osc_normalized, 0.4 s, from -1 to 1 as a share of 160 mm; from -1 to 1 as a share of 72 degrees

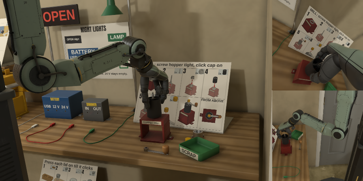R 517 -68 154, -1 1 -100, 100 -1 -1, 62, tips 20 16 149, 31 97 150, 8 97 150, -14 48 80. Camera -367 -731 494, 74 63 -25, 63 -77 -8

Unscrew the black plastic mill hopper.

[-0.003, 0.002, 0.000, 0.001, 0.001, -0.315, -0.07, 0.000, 0.000, 0.000, 0.000, 0.000, 0.000, 0.000, 0.000, 0.000, 0.000, 0.000, 0.000]
